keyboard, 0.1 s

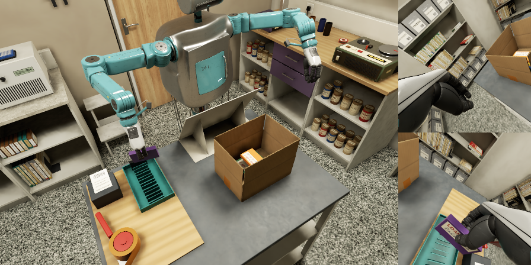R -276 724 666, -2 97 22, 23 22 -95, 12, tips 15 33 124, 21 60 125, 5 60 125. L 455 639 984, 2 100 -8, -26 9 96, 6, tips 15 -36 124, 21 -57 125, 4 -57 125. Base. Camera 972, -5 69 72, 100 7 0

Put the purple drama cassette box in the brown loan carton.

R> d22 r7 s4 i2 e2 j1 x12
